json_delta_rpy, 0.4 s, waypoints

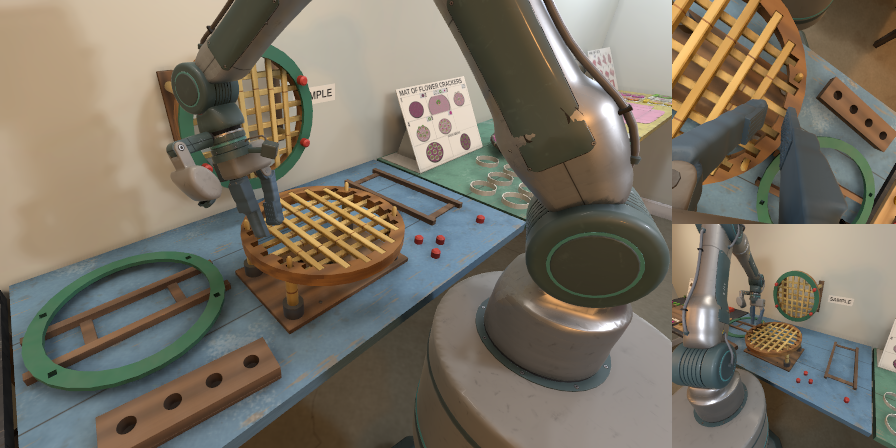R 414 263 174, -34 -13 -93, -41 91 2, 22. Base. Camera -92 427 516, 71 -45 -54, -53 -85 0

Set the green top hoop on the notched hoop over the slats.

{"arm": {"position": {"x": -23.5, "y": 141.8, "z": -8.9}, "rotation": {"roll": 4.1, "pitch": -9.5, "yaw": 18.7}, "grip": 0.50}, "base": {"forward": 0.0, "left": -0.1, "turn_left": 0.0}}
